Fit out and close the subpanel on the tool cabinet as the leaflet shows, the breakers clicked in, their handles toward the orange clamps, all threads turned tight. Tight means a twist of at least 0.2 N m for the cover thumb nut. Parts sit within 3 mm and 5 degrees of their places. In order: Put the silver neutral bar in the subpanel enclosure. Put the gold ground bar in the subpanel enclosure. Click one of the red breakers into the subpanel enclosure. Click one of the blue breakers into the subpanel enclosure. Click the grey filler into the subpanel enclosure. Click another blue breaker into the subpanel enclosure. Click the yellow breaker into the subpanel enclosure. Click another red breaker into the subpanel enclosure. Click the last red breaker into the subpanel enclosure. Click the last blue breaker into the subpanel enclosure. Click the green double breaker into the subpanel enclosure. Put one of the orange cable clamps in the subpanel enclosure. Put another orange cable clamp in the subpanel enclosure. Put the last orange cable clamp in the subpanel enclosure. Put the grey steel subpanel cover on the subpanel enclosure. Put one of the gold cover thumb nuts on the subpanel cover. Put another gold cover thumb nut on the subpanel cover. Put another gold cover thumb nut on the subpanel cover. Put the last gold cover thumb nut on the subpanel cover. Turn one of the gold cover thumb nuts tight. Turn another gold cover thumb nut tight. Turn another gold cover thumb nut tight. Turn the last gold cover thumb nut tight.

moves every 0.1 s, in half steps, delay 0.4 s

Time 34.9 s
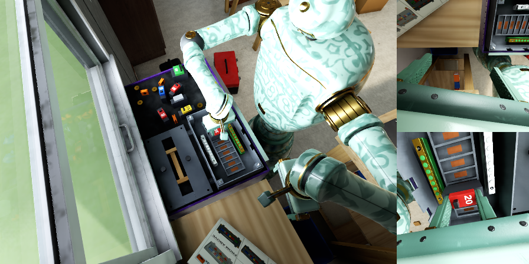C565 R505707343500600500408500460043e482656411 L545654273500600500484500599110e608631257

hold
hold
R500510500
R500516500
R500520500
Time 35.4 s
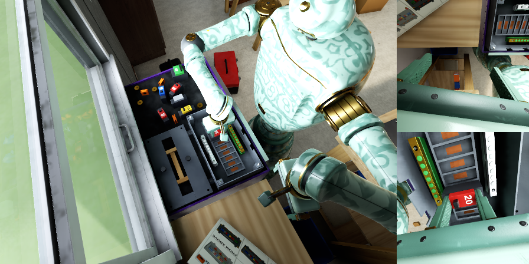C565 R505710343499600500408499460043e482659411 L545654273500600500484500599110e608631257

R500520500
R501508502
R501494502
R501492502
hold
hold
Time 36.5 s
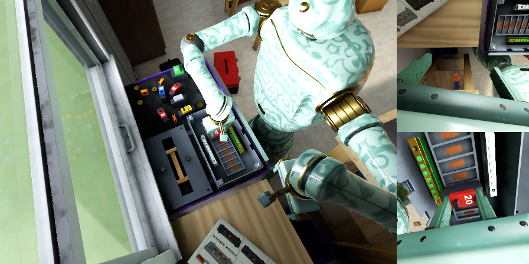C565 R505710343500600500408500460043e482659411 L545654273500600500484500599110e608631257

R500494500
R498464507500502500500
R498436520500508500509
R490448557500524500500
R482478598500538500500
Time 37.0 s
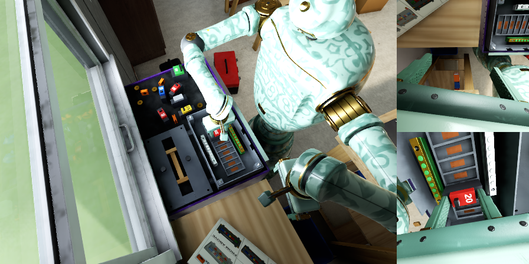C565 R505709343500600500408500460053e482658411 L545654273500600500484500599110e608631257

R476498616500546497500e473522608
R476504621502548499500e481528615
R477506620502548499500
R479508619502548499500
R479512619502548499500
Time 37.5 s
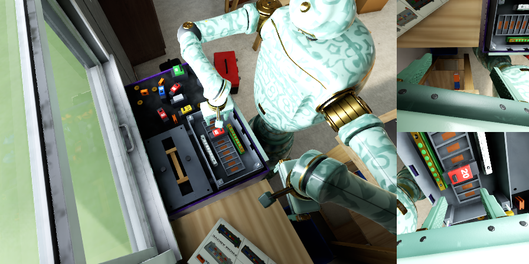C565 R503699354499600499403499476062e479653422 L546655273500600500484500599110e608631257

R477514617503548500500
R478512614504548499500
R480512607503544497500
R483512592502538499500
R486510574503530500500
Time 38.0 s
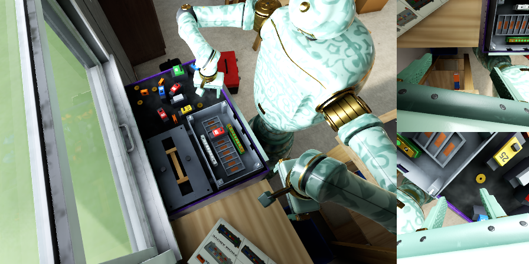C565 R496701385500600498402500519062e477659454 L545654273500600500484500599110e608631257

R493506542503516500500
R499502514
hold
R500500500500500500500
hold
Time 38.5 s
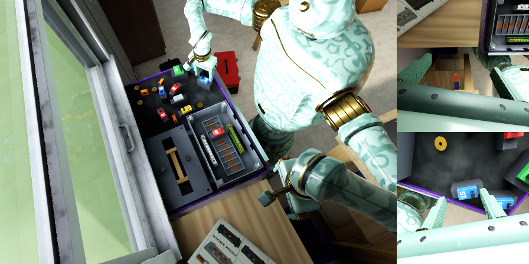C565 R491704411500600499416500554062e487661482 L545654273500600500484500599110e608631257

hold
R503510500500502500500
R504522502
R504538502
R501548502
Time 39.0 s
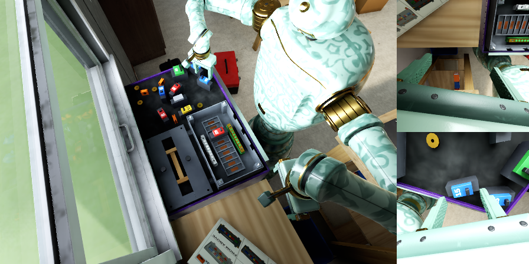C565 R491704413500600500417500555062e488661484 L545654273500600500484500599110e608631257

R500540500
R500522500
R500508500
hold
hold
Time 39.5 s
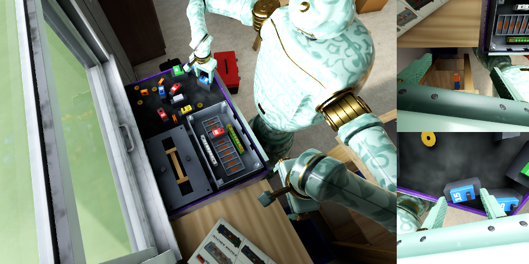C565 R491712413500600500417500556062e489665485 L545654273500600500484500599110e608631257

R501500502500500500460
R501500502500500500460
R500500500500500500460
R500500500500500500490
R500500500500500500490
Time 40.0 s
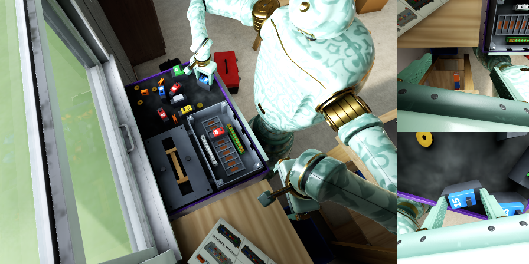C565 R491715413500600500417500556062e489666485 L545654273500600500484500599110e608631257

R500500500500500500490
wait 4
R504466489500508500500
R507436474500520500500
R514426444500542500500
R519434419500562500500
R522438407500570500500e453496380
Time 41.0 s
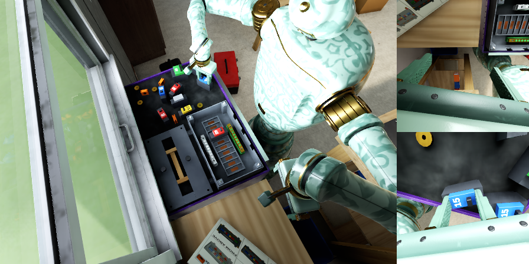C565 R491715413500600500417500556043e489666485 L545654273500600500484500599110e608631257

R522442404500572500500e463492377
R523450403500574500500e474476384
R523458403500576500500e485464391
R523466403500576500500e495468393
R522468401497576500500e502472399
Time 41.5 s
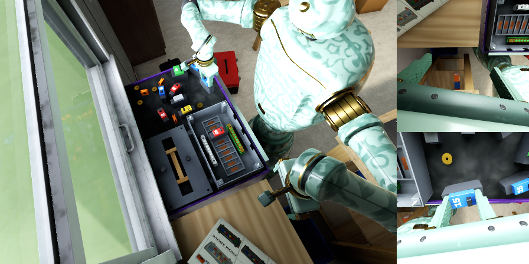C565 R495698397500600500448500585043e479662465 L545654273500600500484500599110e608631257

R521470403497574500500e511468403
R522470404498574501500e518472405
R522470404500576500500e524470407
R522470404498576501500e531470409
R521472403498576501500e536472415
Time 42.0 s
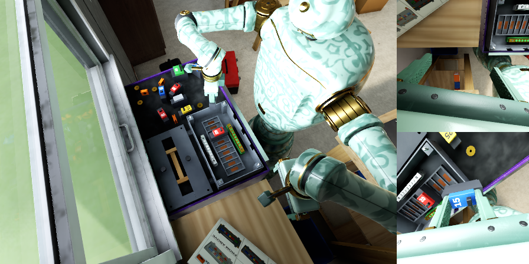C565 R501687371500600501515499599043e476654435 L545655273500600500484500599110e608631257

R519482407497572500500e540478420
R515524428497556500500e530514439
R509568451498538501500e516554463
R502594477498520501500
R498598494
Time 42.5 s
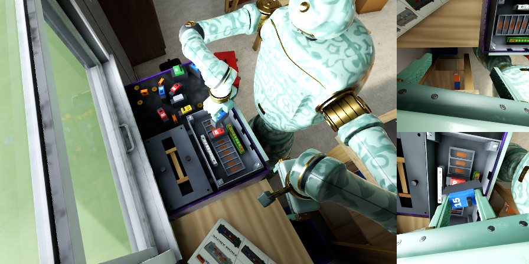C565 R506680347500600501571499571043e484646409 L545654273500600500484500599110e608631257

R498588501
R500570503
R500540503
hold
hold
